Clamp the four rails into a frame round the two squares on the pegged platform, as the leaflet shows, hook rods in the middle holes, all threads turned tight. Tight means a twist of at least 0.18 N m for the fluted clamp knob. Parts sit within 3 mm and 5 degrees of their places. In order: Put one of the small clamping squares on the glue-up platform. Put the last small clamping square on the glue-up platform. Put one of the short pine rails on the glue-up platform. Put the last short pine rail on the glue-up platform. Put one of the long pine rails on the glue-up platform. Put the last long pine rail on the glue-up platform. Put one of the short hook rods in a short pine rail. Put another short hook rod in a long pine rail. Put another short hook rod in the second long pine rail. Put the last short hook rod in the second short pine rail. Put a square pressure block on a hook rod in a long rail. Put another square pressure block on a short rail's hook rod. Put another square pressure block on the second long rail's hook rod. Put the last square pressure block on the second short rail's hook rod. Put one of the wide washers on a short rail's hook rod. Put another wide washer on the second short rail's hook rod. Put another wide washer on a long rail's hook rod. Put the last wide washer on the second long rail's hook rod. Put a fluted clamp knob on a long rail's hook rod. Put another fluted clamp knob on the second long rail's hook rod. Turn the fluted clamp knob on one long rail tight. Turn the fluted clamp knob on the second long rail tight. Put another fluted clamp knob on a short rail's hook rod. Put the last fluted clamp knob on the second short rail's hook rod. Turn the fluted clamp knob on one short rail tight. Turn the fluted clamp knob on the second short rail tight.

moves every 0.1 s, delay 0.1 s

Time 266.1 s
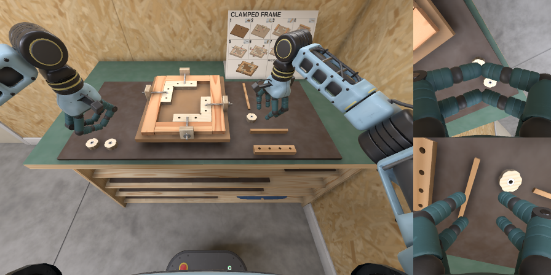C552 R553602363500600499465501594038t519473631i519527631m481527631r481473631e588559296 L422588329500600500447500415000t519506609i519493609m481493609r481506609e380552268 E500552

R482513517501521500500 L482485497500548501500
R485511514501518499500 L484485498500547500500
R489508511501513500500 L485486498500543500500e497492496
R493505507501509500500 L487488498500537500500e498494496
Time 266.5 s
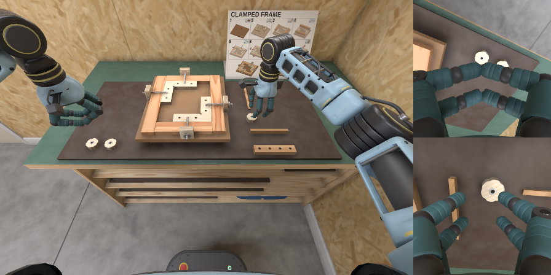C552 R546607370500600499493501600038t519473631i519527631m481527631r481473631e578560300 L415582329501600500406501465000t519506609i519493609m481493609r481506609e379551265 E500552

L490491498500528501500
R499500500 L494494498500519501500
L498496499500510501500
L500498499
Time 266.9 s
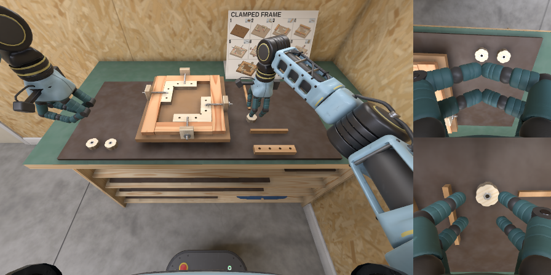C552 R544608371500600500499500600038t519473631i519527631m481527631r481473631e574560301 L411579329500600500400500497000t519506609i519493609m481493609r481506609e378549264 E500552

L501499499500501500500
hold
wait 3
R502499499
L502499498
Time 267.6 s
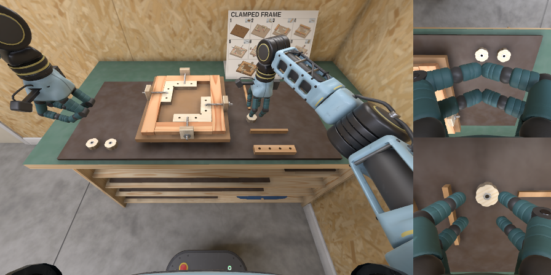C552 R544608371500600500499500600038t519473631i519527631m481527631r481473631e574560301 L411579329500600500400500499000t519506609i519493609m481493609r481506609e378549264 E500552

R502499498
hold
L501499499
hold
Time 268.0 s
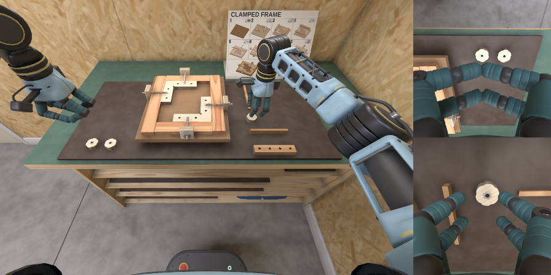C552 R544608371500600500499500600038t519473631i519527631m481527631r481473631e575560300 L412579329500600500400500499000t519506609i519493609m481493609r481506609e378549264 E500552

hold
R500504500
R500509502
R500517504 Lr500499499
R500524504
R500527503
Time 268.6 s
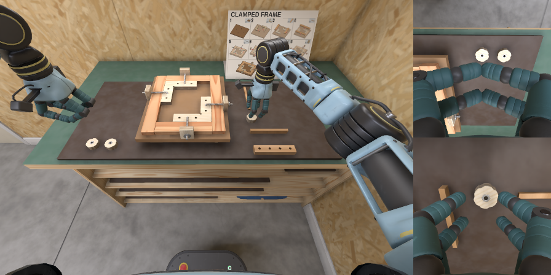C552 R544611372500600500499500600038t519473631i519527631m481527631r481473631e573560301 L412579329500600500400500499000t519506609i519493609m481493609r481506609e378549264 E500552

R500525501
R501518499
R501511498
R501505498
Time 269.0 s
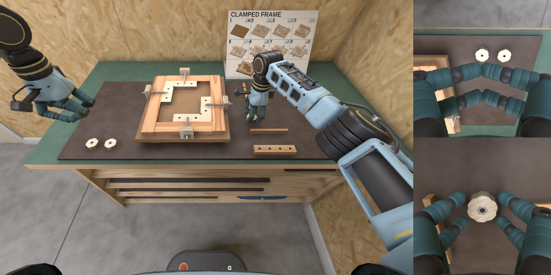C552 R544620373500600500499500600038t519473631i519527631m481527631r481473631e570563301 L412579329500600500400500499000t519506609i519493609m481493609r481507609e378549264 E500552

hold
hold
hold
Lt500502503i500499502m500500502r500500502
Lt500513514i500488514m500488514r500512514
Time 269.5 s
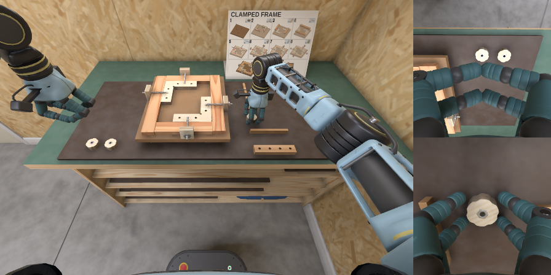C552 R544621373500600500499500600038t519473631i519527631m481527631r481473631e570564301 L412579329500600500400500499000t519506609i519493609m481493609r481507609e378549264 E500552

Lt500535523i500465523m500465523r500535523
Lt500551519i500448520m500448520r500552520
Lt500546509i500452510m500451510r500549510
Lm500468501r500532501
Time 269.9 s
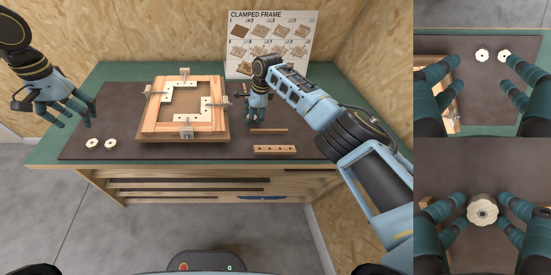C552 R544621373500600500499500600038t519473631i519527631m481527631r481473631e570564301 L412579329500600500400500499073t519546633i519457632m481458632r481542633e378549264 E500552

Li500484498m500484498r500516498
Lt500505499
Lt500502499i500498499
Rt500512500i500487500m500488500r500513500 Lt500500499i500501500m500500499r500500499
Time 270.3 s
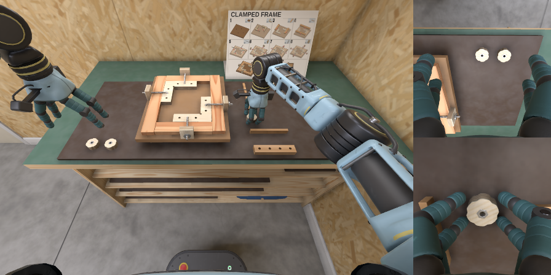C552 R544621373500600500499500600038t519473631i519527631m481527631r481473631e570564301 L412579329500600500400500499112t519566631i519434631m481435631r481566631e378549264 E500552

Rm500487500 Lt500499500m500501500r500499500
Rt500509500i500491500m500491500r500509500
Rt500503499i500494498m500493498r500506498
Rt500506497i500489495m500489495r500511495
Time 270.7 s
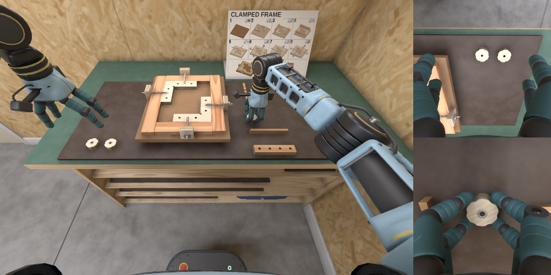C552 R544621373500600500499500600020t519482631i519518632m481519632r481482632e570564301 L412579329500600500400500499112t519565631i519435631m481435631r481565631e378549264 E500552

Rt500510496i500483493m500483493r500517493
R501499498t500509496 L501500499t500488500i500512500m500512500r500488500
R502496498i500486495m500486495 L500501499500498500500
R505491494500496500500i500486494 L498504500500495500500t500489500i500511500m500511500r500489500
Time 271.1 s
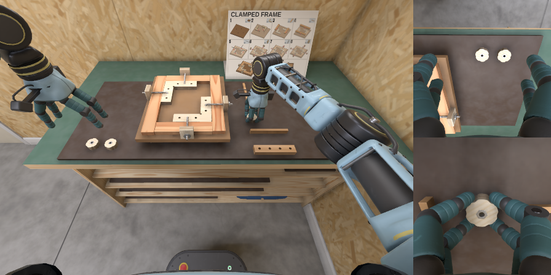C552 R544621373500600500499500600016t519484630i519516631m481516631r481483631e570564301 L412579329500600500400500499103t519559632i519440632m481440632r481560632e378549264 E500552

R510483488500489500500e523494495 L496507501500492500500t500490499i500511499m500511499r500490499
R519475478500479500500e539495490 L495509502500489500500t500489500i500511500m500511500r500489500
R528467468500469500500 L494511503501487500500t500489500i500511500m500511500r500489500
R536462460499461500500 L493513504501485500500t500488500i500512500m500512500r500489500
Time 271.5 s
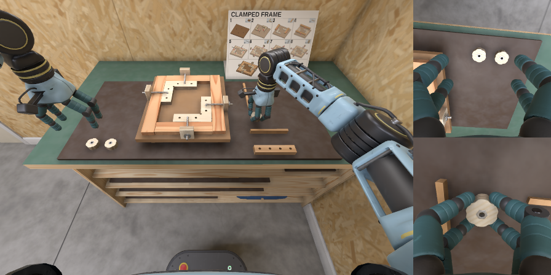C552 R548615369500600501482499598016t519484630i519516630m481516631r481483631e578563299 L410582329500600500401500489076t519545631i519453631m481454631r481547631e378549264 E500552

R541459455499456500500 L493514504500485501500t500489500i500512500m500512500r500489500
R543459453499454500500 L492514504500485501500t500489500i500512500m500512500r500489500
R543459452499452500500 L492514504500485500500t500495500i500512500m500511500r500488500
R543459452498452500500 L492514504501484500500t500495500i500505500m500505500r500495500
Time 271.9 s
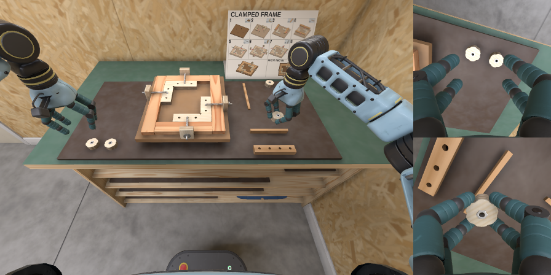C552 R562601354500600502435499576016t519484630i519516630m481516631r481483631e598560289 L407587332500600500404500471050t519532631i519466631m481467631r481535631e378551263 E500552

R543458452498452500500 L492514504501484500500t500496500i500505500m500505500r500495500
R541460454498454499500e533481463 L492514504500485500500t500497499i500504499m500504499r500496499
R537463458499458499500 L492514504500485500500t500493499i500510498m500510498r500490498
R530470466499466500500 L491514504500485500500t500497499i500504499m500504499r500496499
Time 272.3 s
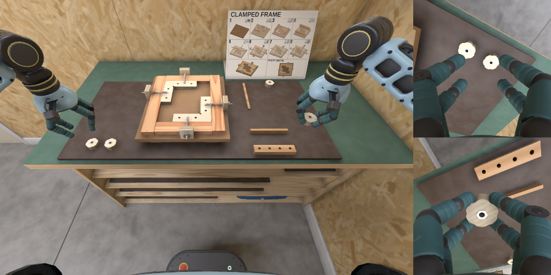C552 R577586338500600501404500529016t519484630i519516630m481516631r481483631e613555276 L404592333500600500412500453039t519528631i519473631m481473631r481528631e378552263 E500552

R521479476499476500500 L491514504501485500500t500500501i500499500m500499500r500500501
R513487485499485500500 L491515504501485500500t500502501i500496501m500496501r500503501
L491515504500485501500
L492514504500484501500t500501500
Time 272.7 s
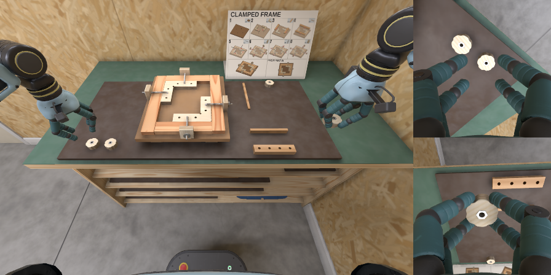C552 R584579330500600501400500500016t519484630i519516630m481516631r481483631e619551267 L401597335500600500422500437036t519527631i519474631m481474631r481526631e377553263 E500552

L492514504500484500500
L492514504500485500500
L491514504501485500500
L492513504501486500500
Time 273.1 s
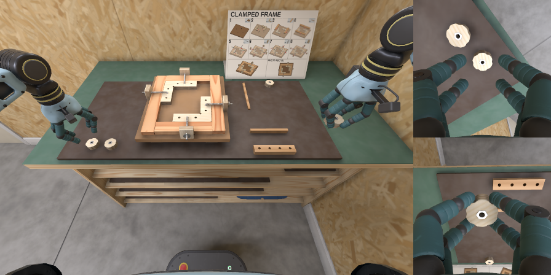C552 R584579330500600500400500500016t519484630i519516630m481516631r481483631e619551267 L398602337500600500434500425038t519527631i519473631m481473631r481527631e378555263 E500552

L492512503501487500500
L494510502500489500500
L496507501500492500500
L498504501500495500500
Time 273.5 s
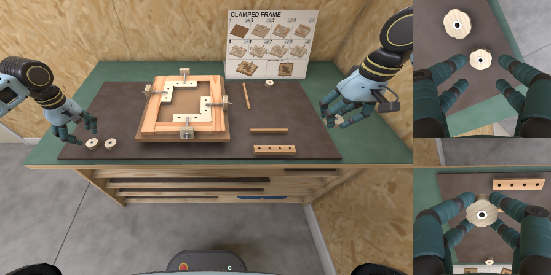C552 R584579330500600500400500500016t519484630i519516630m481516631r481483631e619551267 L395607338500600500448500414038t519527631i519473631m481473631r481527631e378556263 E500552

hold
Rt499507498i501486495m501486494r501516493
hold
hold
